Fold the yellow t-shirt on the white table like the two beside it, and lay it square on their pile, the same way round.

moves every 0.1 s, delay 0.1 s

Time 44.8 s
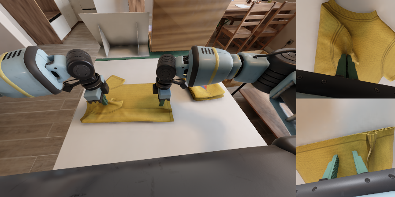C555 R515611323500600500508500400036e588545301 L446602314500600500492500600002e382542273 E494554

hold
hold
hold
hold
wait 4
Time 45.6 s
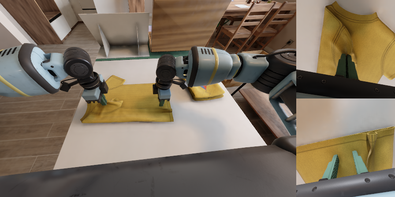C555 R515611323500600500508500400036e588545302 L446601313500600499491500600002e382540272 E494554

L500490491
L500482482501500499500
L500481477
L500485474
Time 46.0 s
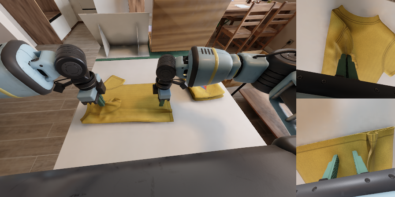C555 R515611323500600500508500400036e588545302 L446596308501600501491499600002e380539270 E494554

L501490473
L501495474
L501499477e495496494
L500502481
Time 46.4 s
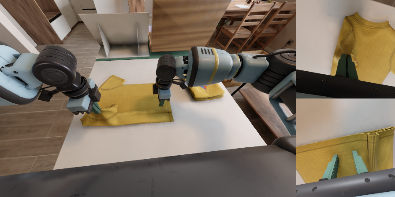C555 R515611323500600500508500400036e588545302 L446592298501600501491499600002e376537266 E494554

L500502489
hold
hold
hold
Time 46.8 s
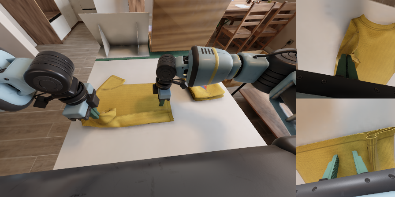C555 R515611323500600500508500400036e588545301 L446592292501600500491500600002e374536265 E494554

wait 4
L499505507497500501500
L498510514493500501500
L498513518491500500500
L498515520490500499500
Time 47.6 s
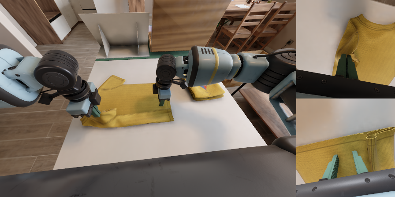C555 R515611323500600500508500400036e588545302 L446594295500600495491505600002e376537267 E494554

L499517519489500499500
L499518518489500499500
L500518515490500499500
L500517511491500499500
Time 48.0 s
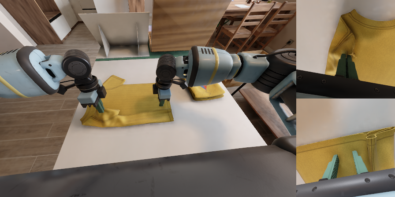C555 R515611323500600500508500400036e588545302 L445601303501598481492519598002e382542272 E494554

L500514508493500499500
L500511506494500500500
L500506503496500500500
hold
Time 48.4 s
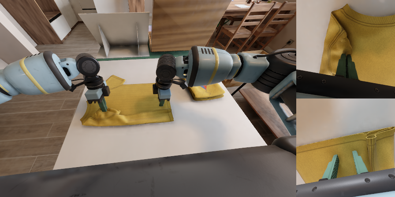C555 R515611323500600500508500400036e588545301 L445607307503595468492532594002e387547276 E494554

L500500500
hold
hold
L500496500507500500500e493491495
L500491499514500501500
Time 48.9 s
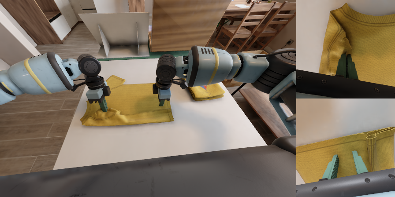C555 R515611323500600500508500400036e588545302 L445609308503594466492534594002e387547276 E494554

L499489497517500502500
L500490497518500502500
L501490497518500501500
L501490497518500501500
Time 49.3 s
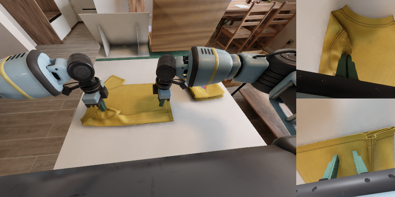C555 R515611323500600500508500400036e588545302 L445605307500599490492510599002e381542271 E494554

L500491496518500501500
L500492497517500501500
L501494498517500502500
L501495498518500502500e495498494
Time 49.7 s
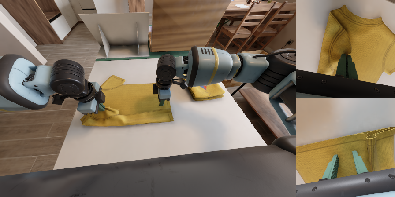C555 R515611323500600500508500400036e588545302 L445600305499599517492483598002e376540266 E494554

L501496498518500501500e495499494
L501497500518500501500e496502496
R500501500 L501500501518500501500
L501500502517500501500
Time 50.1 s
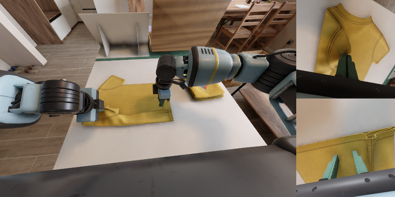C555 R515611323500600500508500400036e588545302 L446598305496590543493457590002e374540264 E494554

L501500502510500501500
hold
L500501500
hold
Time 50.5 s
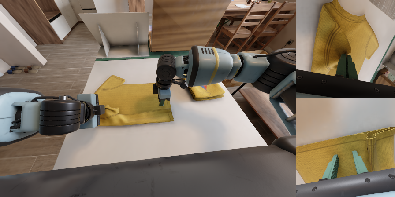C555 R515611323500600500508500400036e588545301 L446598305495582557493443582002e374542264 E494554

L500500500501500500500
hold
L500501502502500500500
L500502507504500500500
L500503510506500500500
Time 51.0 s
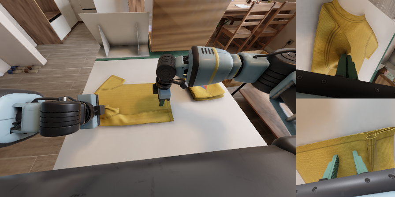C555 R515611323500600500508500400036e588545301 L446598306495581558493441581002e374543264 E494554

L501505511506500500500
L501508508504500501500
L500509504
L500509500
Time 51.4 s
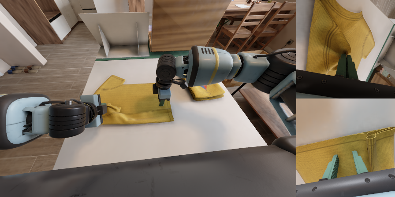C555 R515611323500600500508500400036e588545301 L447601310495576564494436576002e375546265 E494554

L500509497
L500509496
L500508497
L500505498500500499512
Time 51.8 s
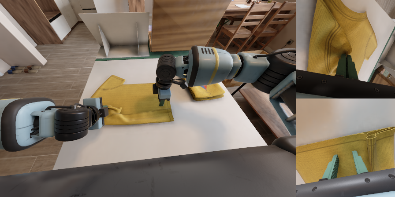C555 R515611323500600500508500400036e588545301 L447605309494576565494435576002e375548265 E494554

L500501500
L500497502500500500522
L500495504
L500493503497500500500e501489502
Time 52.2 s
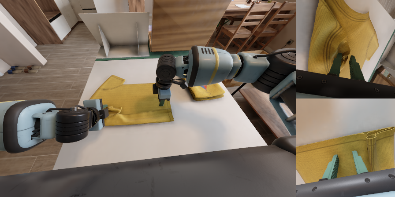C555 R515611323500600500508500400036e588545301 L447606308495576564493435576021e375549264 E494554

L500489501491500500500
L499484501486500499500
L499482503483500499500
L499482510482500499500
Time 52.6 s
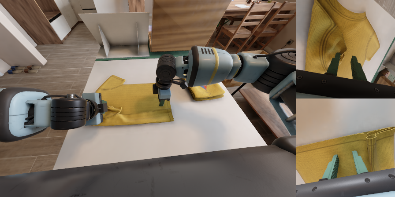C555 R515611323500600500508500400036e588545302 L447602309495582557493442581029e375543265 E494554

L500484519482500499500
L500487526482500498500
L499491530482500498500
L499495534483500499500
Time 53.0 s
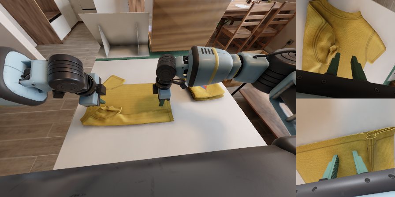C555 R515611323500600500508500400036e588545302 L446594317497595530492470595029e378536269 E494554

L499498537485500499500
L499500530490500499500e520499516
L499500514496500499500e511497508
hold
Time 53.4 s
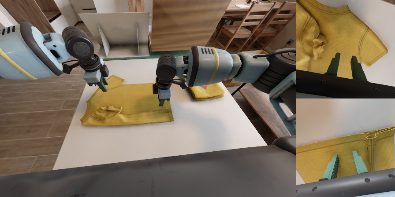C555 R515610322500600500508500400036e588545301 L446592331500600508492492599029e388535277 E494554

hold
L499502500
hold
L500501499499500500500
